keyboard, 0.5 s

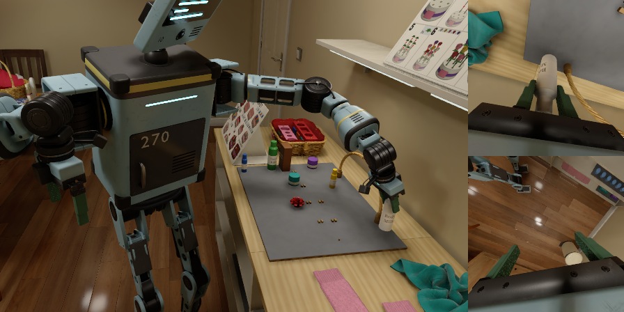R -337 435 619, 0 100 0, 76 0 -66, 110. L 527 626 949, 41 90 11, -27 0 96, 39. Base. Camera 1576, 1 44 90, 100 -3 0

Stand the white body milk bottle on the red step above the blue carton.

L> a71 r48 w85 q20 x4
